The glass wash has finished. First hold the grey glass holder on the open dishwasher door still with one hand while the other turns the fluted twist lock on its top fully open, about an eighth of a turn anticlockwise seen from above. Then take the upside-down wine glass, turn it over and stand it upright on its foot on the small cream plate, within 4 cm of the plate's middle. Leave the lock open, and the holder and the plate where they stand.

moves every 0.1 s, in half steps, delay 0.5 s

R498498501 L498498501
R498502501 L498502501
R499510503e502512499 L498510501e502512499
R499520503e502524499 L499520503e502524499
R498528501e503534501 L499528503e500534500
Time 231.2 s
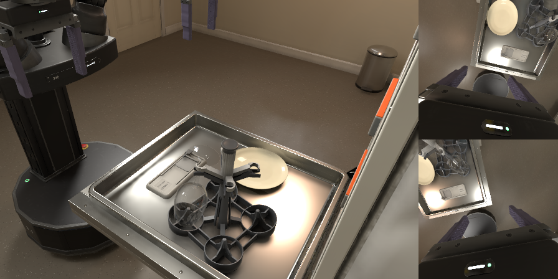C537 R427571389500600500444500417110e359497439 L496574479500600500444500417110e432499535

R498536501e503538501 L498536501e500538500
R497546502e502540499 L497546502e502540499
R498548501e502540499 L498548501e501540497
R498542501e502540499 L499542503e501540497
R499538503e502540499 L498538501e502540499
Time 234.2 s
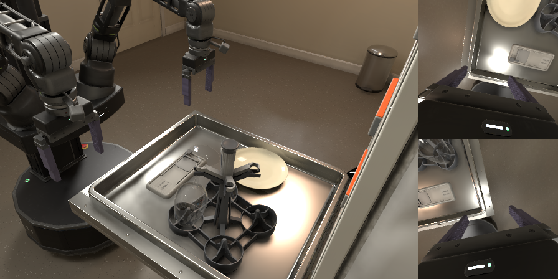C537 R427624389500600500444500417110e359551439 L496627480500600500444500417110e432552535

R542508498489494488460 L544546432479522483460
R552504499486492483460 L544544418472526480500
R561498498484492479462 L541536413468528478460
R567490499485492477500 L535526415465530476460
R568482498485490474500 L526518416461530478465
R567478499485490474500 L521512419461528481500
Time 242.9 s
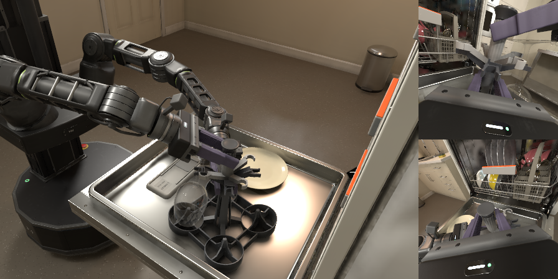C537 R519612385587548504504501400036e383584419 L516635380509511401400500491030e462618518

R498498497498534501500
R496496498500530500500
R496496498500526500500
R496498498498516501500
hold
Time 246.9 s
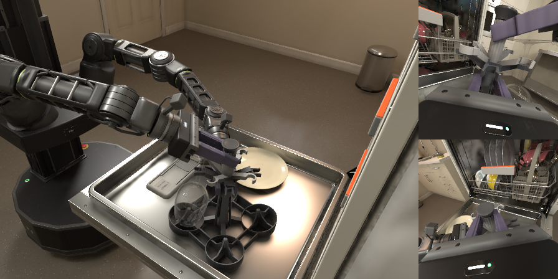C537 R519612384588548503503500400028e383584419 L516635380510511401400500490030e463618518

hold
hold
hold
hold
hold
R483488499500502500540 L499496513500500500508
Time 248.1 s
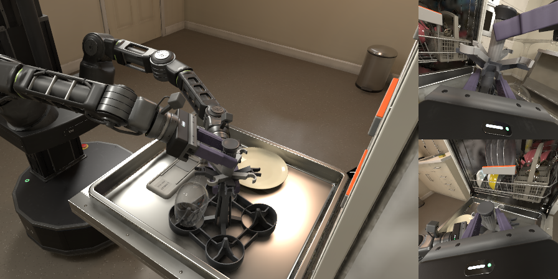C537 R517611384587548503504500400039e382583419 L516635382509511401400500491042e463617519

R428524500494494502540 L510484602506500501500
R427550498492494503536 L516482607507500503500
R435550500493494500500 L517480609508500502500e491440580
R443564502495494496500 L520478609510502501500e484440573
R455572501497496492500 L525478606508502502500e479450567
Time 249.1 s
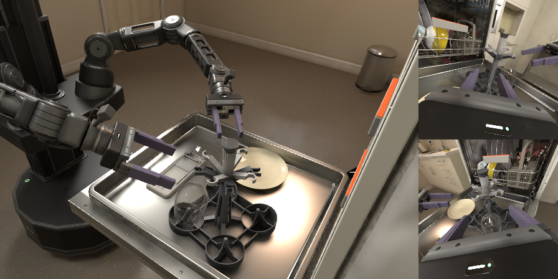C537 R483621383589546504508493401110e346572411 L521627430511520403401500489050e470600565

R518526502503504493500 L517484551
R513514501 L510490527500502500500
R503504501500500500500
L498498501
hold
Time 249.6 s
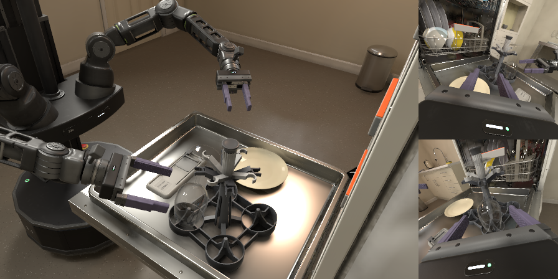C537 R481639384595532503503500400110e337594400 L529621457511526404401500488050e463588580

hold
hold
hold
hold
L499498498
hold
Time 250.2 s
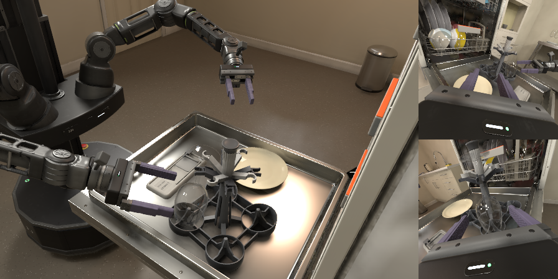C537 R484642384595531502502500400110e338600399 L531620462510526404401500489050e461587583

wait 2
R521504503
R543512503
R560518503
R566520502
R557516506
R539510505
R520504501
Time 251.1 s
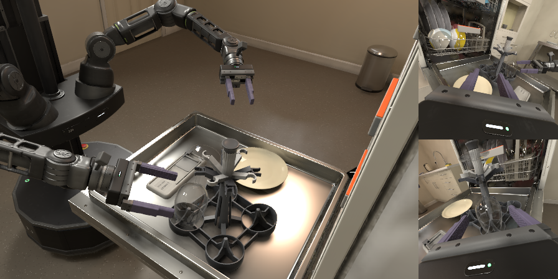C537 R486642384595531502502500400110e340600398 L531620462510526404401500489050e462587582

hold
hold
hold
R497498499500500500466
hold
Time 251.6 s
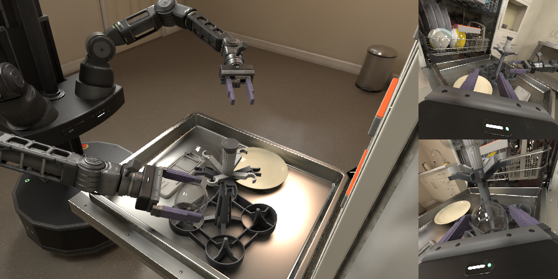C537 R501647385595531502502500400110e356605399 L531620462510526404401500489050e462587582

hold
hold
hold
hold
hold
hold
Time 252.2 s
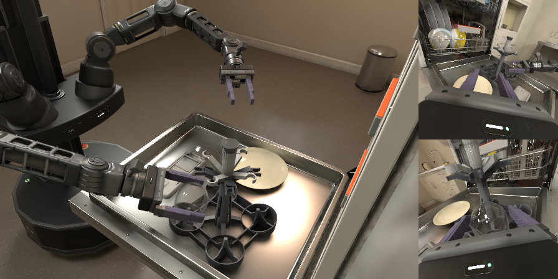C537 R502647385595531502502500400102e356605399 L531620462510526404401500489050e462587583

R498498501500500500494
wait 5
R498486501
R496472501499500496500
R489460502499500488500
R483454499501500480500
R478450500502500477500
R473448499498500479500
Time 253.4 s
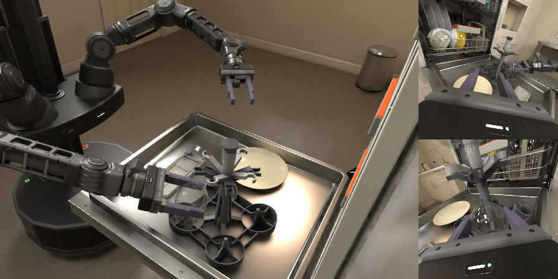C537 R502647384595531502502500400081e356605399 L531620462510526404401500489050e462587582

R467448500489498491500
R463450505478496503500
R462452518462496511500
R461456528446494517500
R467458537440490518500
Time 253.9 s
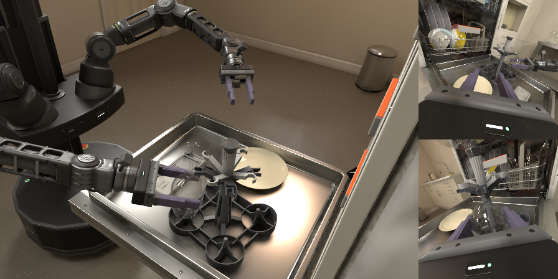C537 R499638385598519502502501400081e349611398 L531620462510526404401500489050e462587583

R474456541437488518500
R483458547438486515500
R492462549438482512500
R504464550437480510500
R513466552438480508500
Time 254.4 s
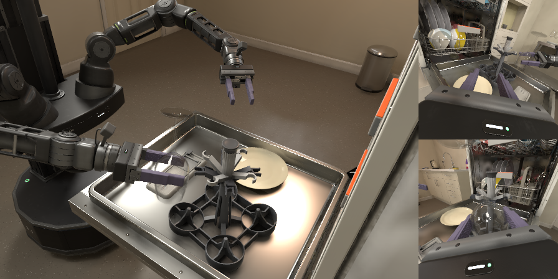C537 R489625388597522500506472404081e340594400 L531620462510526404401500489050e462587582

R522468551437480503500
R529472551438478500500
R539476551440476499500
R548480550438476498500
R554484548440476492500
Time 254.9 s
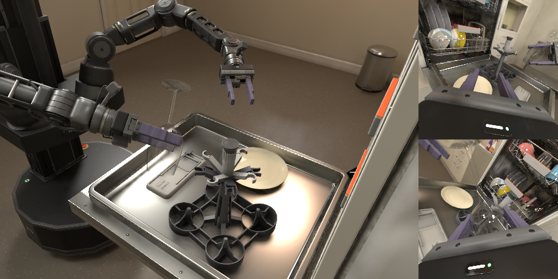C537 R486614401594534497525424440081e341568414 L531620462510526404401500489050e462587582

R560488547440476489500
R566494542439476488500e565514512
R571498542440478485500e569524507
R577506540442478481500e577532507
R579510536442480478500e582540508
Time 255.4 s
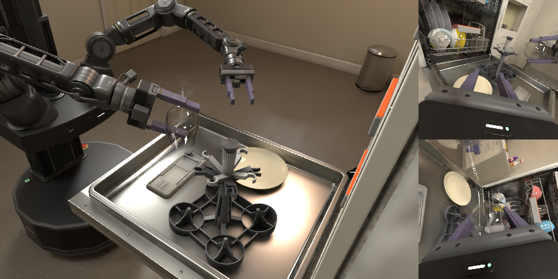C537 R496608415594533497533406500081e351559424 L531620462510526404401500489050e462587582

R581516532441480477500
R582522530442482474500
R581528525445486472500
R577532521448488472500
R569536517451492473500
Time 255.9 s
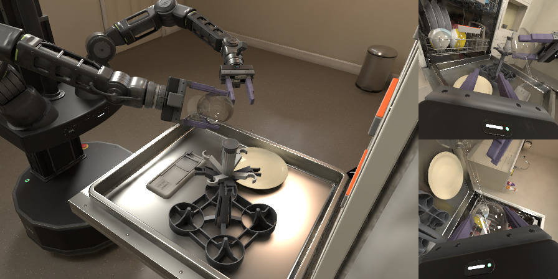C537 R515607427598521503515421559081e369563428 L531620462510526404401500489050e462587582

R558540512455494472500
R548542507462496475500
R535540503470498479500
R522536500484500487500
R509530496496500493500
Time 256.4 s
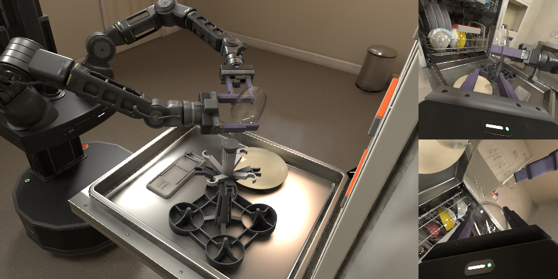C537 R539614435599502514488464593081e392581431 L531620462510526404401500489050e462587583

R501516494
R498504497
hold
hold
hold
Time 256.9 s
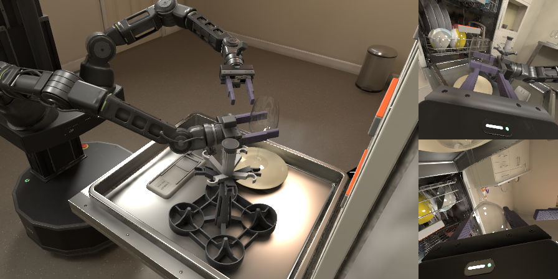C537 R552624438597488520480500598081e407604439 L531620462510526404401500489050e462587583

hold
R496496498
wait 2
R494498499
hold
R497496499
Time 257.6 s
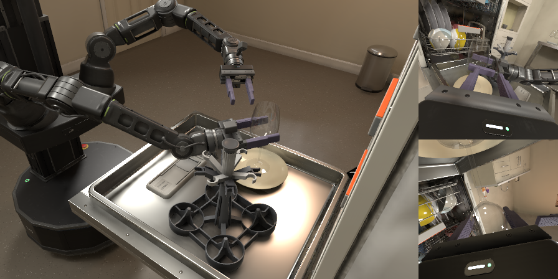C537 R552627437597487520480500598081e408607439 L531620462510526404401500489050e462587583

R497500499
R497504499
R497506499
R497506499
R497506499
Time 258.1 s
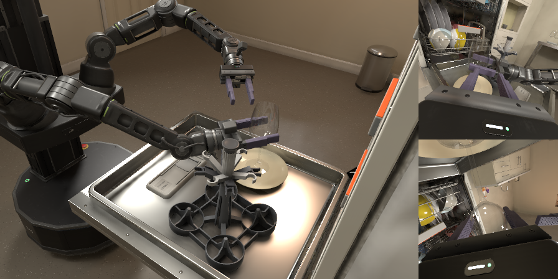C537 R552627437597487520480500598081e407607439 L531620462510526404401500489050e462587583

R496506501
R496504501
R497502499
R498502501
R497502502
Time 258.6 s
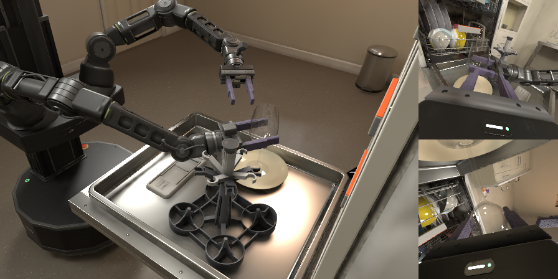C537 R552629437597487520480500598081e408608439 L531620462510526404401500489050e462587583

R497500499
R497502499
R497504499 L497498499
R497498499
hold
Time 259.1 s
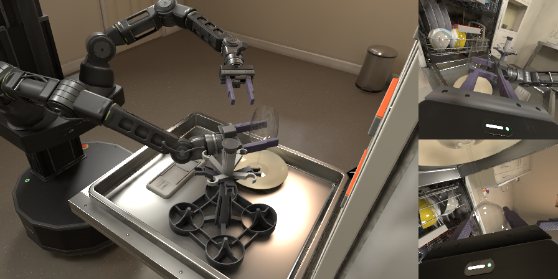C537 R552631437597487520480500598081e408609439 L531620462510526404401500489050e462587583

hold
hold
hold
hold
R496498501500500500529
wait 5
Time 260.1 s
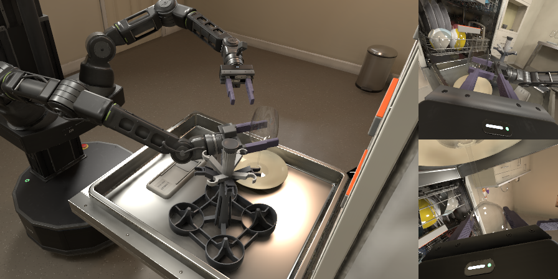C537 R552631437597487520480500598081e408610440 L531620462510526404401500489050e462587583

R497496499
hold
hold
hold
R486496497
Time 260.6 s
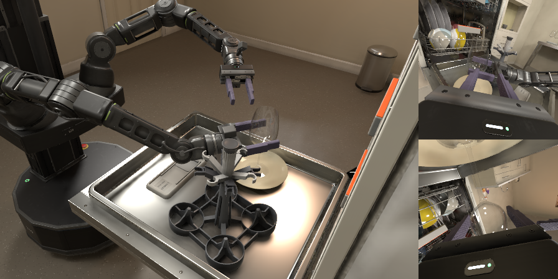C537 R552631437597487520480500598102e408609439 L531620462510526404401500489050e462587583

R472496494
R456496491
R446496490
R436492487
R432490488499500506500
R429488487497498514500
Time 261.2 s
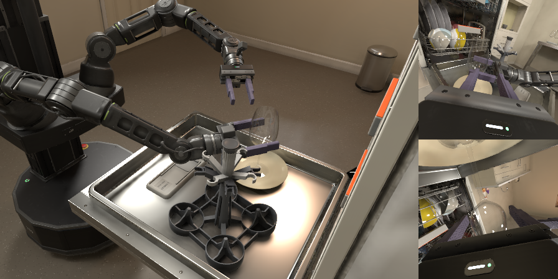C537 R550631437597487520480500598110e407608439 L531620462510526404401500489050e462587583

R426484487496498522500
R426482487493498529500
R430478489492498532500
R437474489494500528500
R450472493496500519500
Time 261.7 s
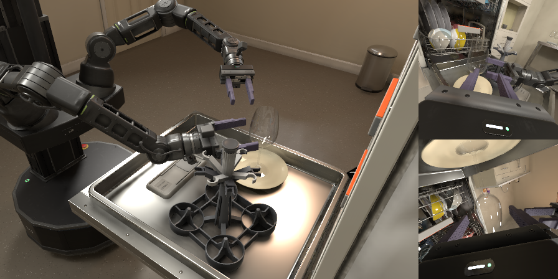C537 R534629434598490519481500598110e398593429 L531620462510526404401500489050e462587583

R471480496
hold
hold
hold
hold
